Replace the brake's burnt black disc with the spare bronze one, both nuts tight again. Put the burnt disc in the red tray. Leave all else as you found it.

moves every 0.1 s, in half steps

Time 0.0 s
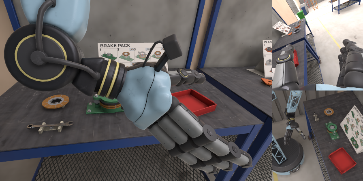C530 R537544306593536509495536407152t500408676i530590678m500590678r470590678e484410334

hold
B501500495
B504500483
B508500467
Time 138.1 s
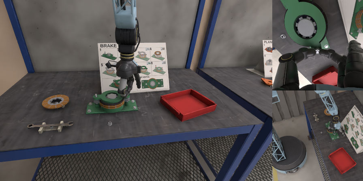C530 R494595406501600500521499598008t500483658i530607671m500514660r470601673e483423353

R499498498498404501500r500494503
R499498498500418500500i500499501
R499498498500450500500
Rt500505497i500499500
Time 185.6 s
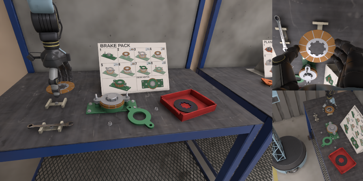C530 R418586405500600501482499598115t500428676i530562678m500567678r470559678e431410361

R608498497500500500500e588500494
R607498495
R608498497
R608496497
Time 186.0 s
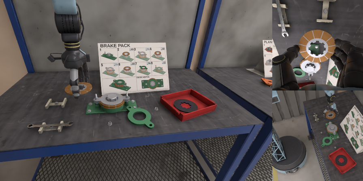C530 R440586404500600501482499598115t500428676i530562678m500567678r470559678e448410360

R608496497
R608496497
R608498497
R601500496
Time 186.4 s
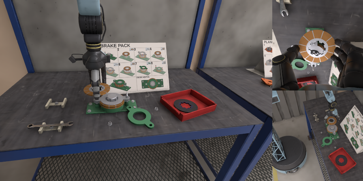C530 R462586403500600501482499598115t500428676i530562678m500567678r470559678e465411356

R590506497
R567516497
R538528499502500499500
R513526499
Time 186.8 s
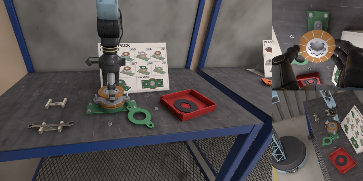C530 R476589403500600501482498598115t500428676i530562678m500567678r470559678e476415353

hold
R500500500
hold
hold
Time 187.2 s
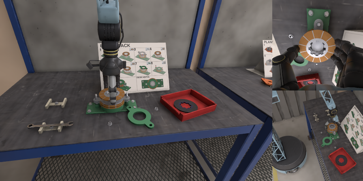C530 R476591403500600502482498598115t500428676i530562678m500567678r470559678e476416354

hold
hold
hold
R500498500
R501502502
